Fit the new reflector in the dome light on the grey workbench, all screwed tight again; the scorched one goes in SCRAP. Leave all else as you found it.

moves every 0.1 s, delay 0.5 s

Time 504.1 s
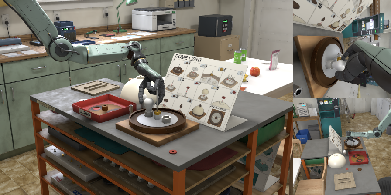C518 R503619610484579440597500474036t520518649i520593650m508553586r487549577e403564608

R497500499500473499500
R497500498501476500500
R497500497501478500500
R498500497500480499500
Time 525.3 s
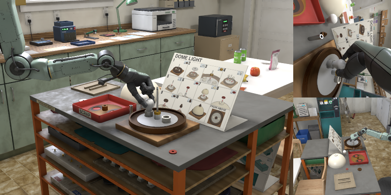C518 R501620609546579460566500575022t519528649i520584650m508553577r487550568e374574589

R503501502500525500500
R504501501499528500500
R504501501499530501500
R504501501500531501500
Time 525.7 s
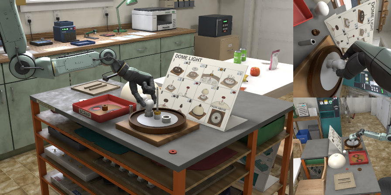C518 R502620609533579449584500554022t519527649i520584650m508554576r486552567e378573592

R504501500500532501500
R504501498499532501500t507518496i502484496
R503501497499529501500
R502501499500518500500
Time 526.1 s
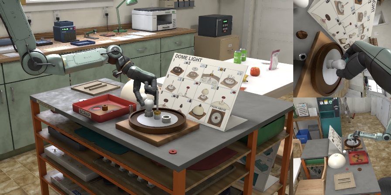C518 R502620610510579439599500516022t518527648i520583650m508554576r486552567e389570600

Rt510518496
hold
hold
R500500500500500500500
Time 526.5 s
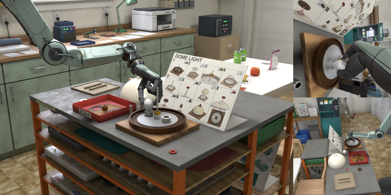C518 R503620610482579441595500470022t515527648i520582649m508554576r486552567e407561610

hold
hold
hold
R500500500500500500500
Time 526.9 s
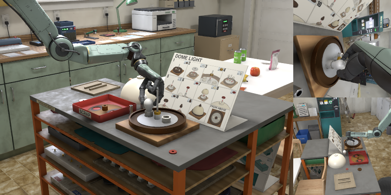C518 R503620609479579442594499465022t517527648i520581649m508554576r486552567e409560611

hold
hold
Rt507518496i501486497
Rt507517496i501487497
Rt504508499i501494499
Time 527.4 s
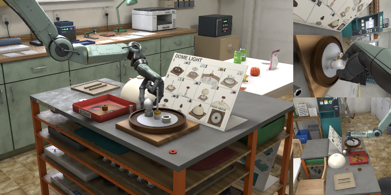C518 R503619609479578442594499465021t518527648i520581649m508554576r486552567e409560611

Rt500499500i501500500
Ri500501500
Rt500499500
Ri500501500
Rt501499500i500501500
Rt501495500i500505500m500500501r500499501
Rt502491500i500511500m500499506r500498506
Rm500498509
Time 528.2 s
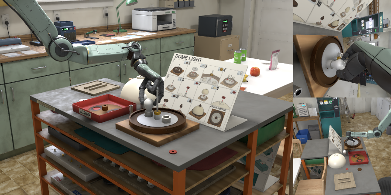C518 R503619609479579442594499465025t518525648i520584650m508554576r486552567e409560611

Rt501496500m500498509r501499506
Rt500499500i499502500m500500507r501499506
Rm500500505r501499506
Rr500499505
hold
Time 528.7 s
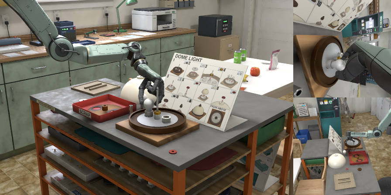C518 R503619609479579442594499465036t519518648i520593650m508553581r486550572e409560611

hold
R500486502501500501500t500502500i500498500m500500501
R500472506t500504500i501496500m499500500
R499474513504496502500t500501500i500499500m500500501
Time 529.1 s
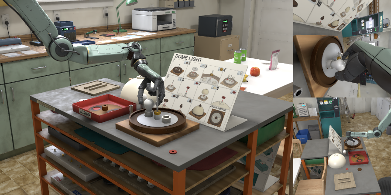C518 R503619609479579442594499465038t519517648i519595650m508552589r487549578e409560611

R497483519507490504500t500504500i500496500m500500499
R496492522508487506500t500499500i500501500m500500501
R497499525509486506500
R497503527510486506500m500500501
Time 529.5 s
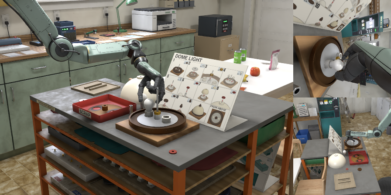C518 R503612611479579443594501466034t519519648i520593650m508552589r487549579e409560611

R497504528510486506500
R497504528511486506500
R497503528511485506500
R497503528511485506500
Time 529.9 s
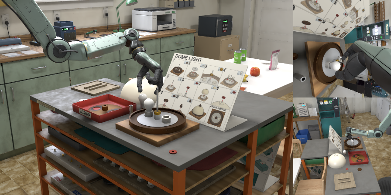C518 R501609622483585450598512487035t519519648i520593650m508552590r487549579e406562610

R497504528511486506500
R498504527511486506500
R498504527511486506500
R498504527511486506500
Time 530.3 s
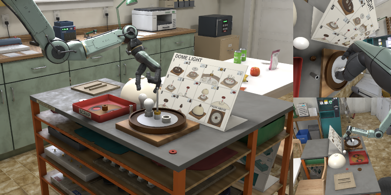C518 R500611635485590460597521512035t519519648i520593650m508552590r487549579e405563610

R498504528511486506500
R497504528511486506500
R498505526510486505500
R499511520508490504500
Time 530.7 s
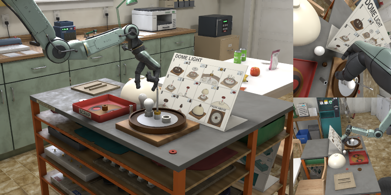C518 R499613646484594469590526534035t519519648i520593650m508552590r487549579e407562610

R499515512505494503500
R499510505503497502500
hold
hold
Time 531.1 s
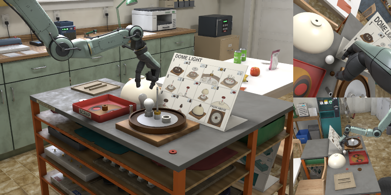C518 R498616660482596480577527559035t519519648i520593650m508552590r487549579e411559611

hold
R500501500
hold
R500500500
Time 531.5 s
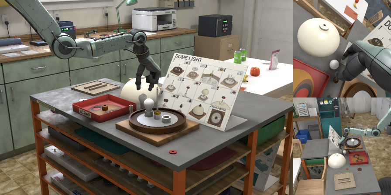C518 R497619663480596483573526563035t519519648i520593650m508552590r487549579e413558612

hold
hold
hold
R498509502
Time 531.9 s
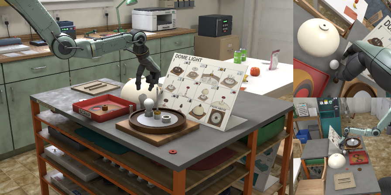C518 R497619663480597483574526562035t519519648i520593650m508552590r487549579e412558612

R497517504
R496521505
R496521505
R497519503
R498515501
R499508500
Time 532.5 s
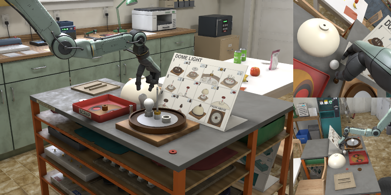C518 R497622663480596483574526562035t519518648i520593650m508552590r487549579e412558612

R500502500
hold
Rt500502500i500499500
Rt500505500i500495500
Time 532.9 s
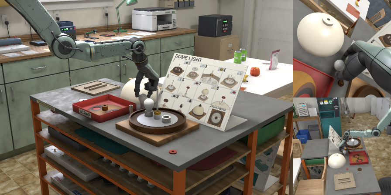C518 R495631665480596483574527562035t519518648i520593650m508552590r487549579e412558613

Rt500509500i500492500
Rt500511500i500489500
Rt500501500i500499500m500500499
Rt500504499i500496499m500500498r500500499
Rt501508498i501492498m500499496r500500496
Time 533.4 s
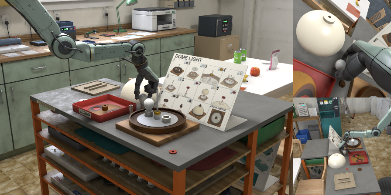C518 R495632665480597483574526562031t519521649i520591650m508552590r487549579e412558613

Rt501513498i502488498
Rm500500496r500500496
Ri501489498m500500496r500500497
Ri501488498m500500496r500500497
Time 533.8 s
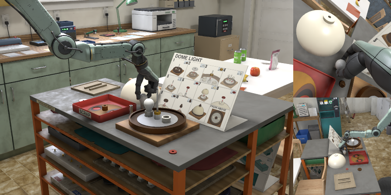C518 R495632665480597483574526562024t519526649i520586650m508552589r487549579e412558613

Rm500500496r500500497
Rm500500496r500501497
R500498500
R501486499m500500497r500501497
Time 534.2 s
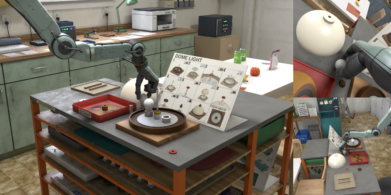C518 R495632665480597483574526562021t520528648i520585650m508552584r487549575e412558613

R502473498
R509466492500496500500m500501498r500501497
R518467484500492500500
R527476476500488500500
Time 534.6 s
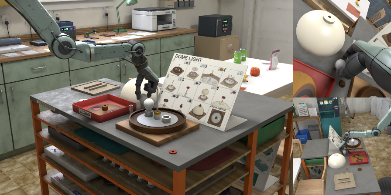C518 R495632665480597483574526562021t520528648i520584650m508552579r487550571e412558613

R533488470500485501500m500502499r500501499
R536494467500483501500
R536494466500483500500
R531495464500483500500
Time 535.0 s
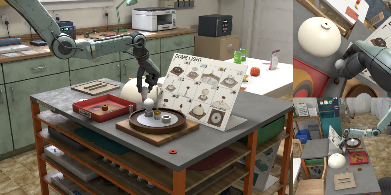C518 R499618661482597482570525567021t520528648i520584650m508552577r487551568e414557611

R526495461500483500500
R520495458500483499500
R514495457500483499500
R506495454500483500500
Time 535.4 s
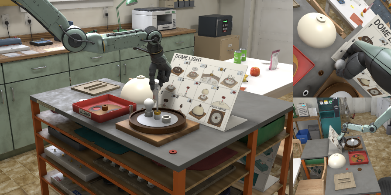C518 R515615647486597478551526582022t520528648i520584650m508554576r487552567e429547607

R500494452500483500500
R495495452500483500500
R491496451499484500500
R489496451499484500500
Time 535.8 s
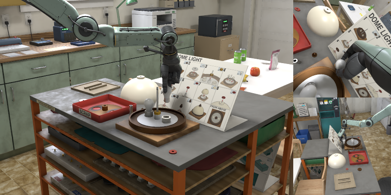C518 R525613628493597475527526593022t520528648i520584650m508554576r487552567e441537600

R490497454499484501500
R492503465499488501500
R495509479499493501500
R497507491
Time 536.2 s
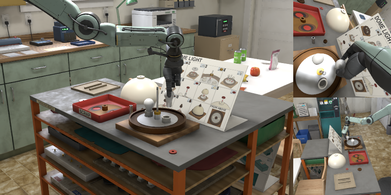C518 R523610604501597475499525597022t520528648i520584650m508554576r487552567e443536589

hold
R500500501500500500500
hold
hold
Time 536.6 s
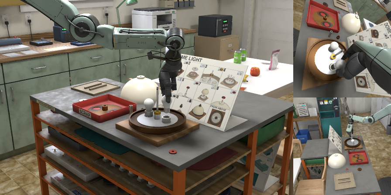C518 R520612590504597475484526595022t520528648i520584650m508554576r487552567e443536582

hold
hold
hold
R500501501
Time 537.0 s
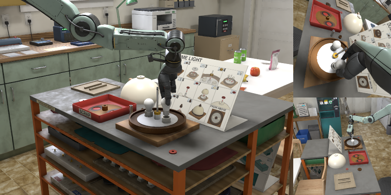C518 R520612590504597475484526595022t520528648i520584650m508554576r487552567e443536582

R500503500
R500505500
R500505500
R500504500
R499504500
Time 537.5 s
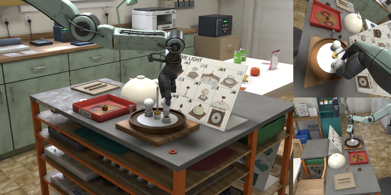C518 R520613590504597475484526595022t520528648i520584650m508554576r487552567e443536582

R499505500
R500505500
R500504500
R500504500
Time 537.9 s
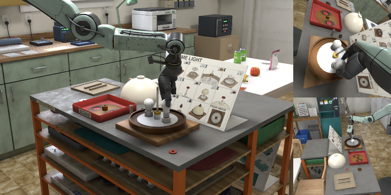C518 R520615590504597475484526595022t520528648i520584650m508554576r487552567e444535582

hold
hold
R500500500500514500500
R502500501500529500500
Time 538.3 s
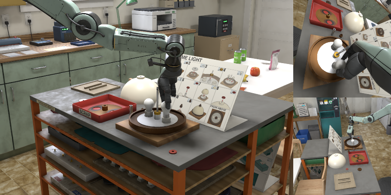C518 R520617590504597475484526595022t520528648i520584650m508554576r487552567e444534582

R502500500500534500500
R501500500500534500500
R502500500500533500500
R502500499500533499500
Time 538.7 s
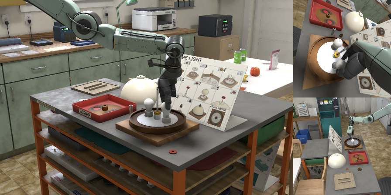C518 R520617590500597474498526597022t519528648i520584650m508554576r487552567e443536582

R501500499500534499500
R501500499500534500500
R501500499499533500500
R501501498499533500500
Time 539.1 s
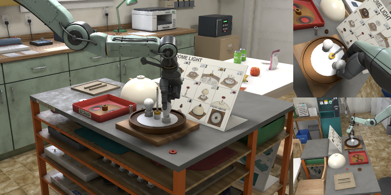C518 R520617590488597477541526587022t519528649i520584650m508554576r487552567e434545582

R501500498500534500500
R500500498499534499500
R500501498499533499500
R500500498499533500500
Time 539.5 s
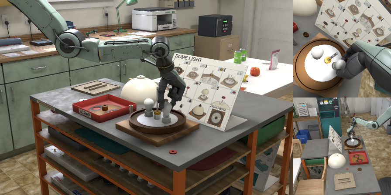C518 R521617590477597487583526550022t519528649i520584650m508554576r487552567e426553583

R500500498500533500500
R499501499500531500500t501509498i501492498
R499500500499519500500t500503500i500497500
R500500500t500499500i500501500
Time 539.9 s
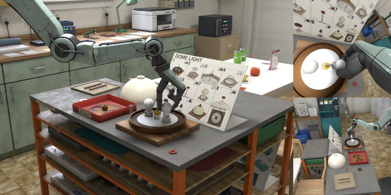C518 R521618590474597500597526501022t519528649i520584650m508554576r487552567e421557586

hold
Rt500499500
Rt500499500i500501500
Rt501497500i500503500
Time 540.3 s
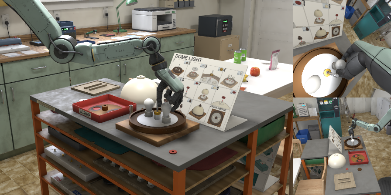C518 R521618590476597509591526467023t519527649i520585650m508554576r487552567e419557588

Rt501492500i500507500m500499504r500499504
Rt501493500i500507500m500500507r500497507
Rm500500507r500497508
Rt500499500i500501500m500500507r500498508
Rm500499506r500500506
Rm500499505r500500504
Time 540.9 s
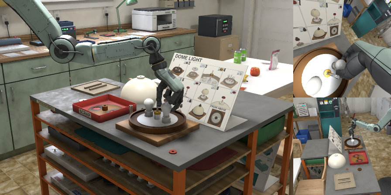C518 R521618590476597509591526467029t519523649i520589650m508554577r487551567e419557589

Rm500499503
hold
Rm500500501
hold
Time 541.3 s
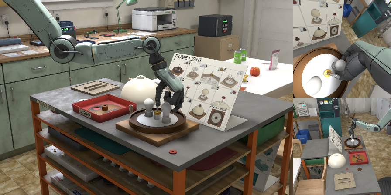C518 R521618590476597509591526467035t519519649i520593650m508553586r487548578e419557589

R500500500500498500500
R500500501500486500500
R500500502500474501500t500498500i500502500
R500500502500469500500
R500500502501467500500
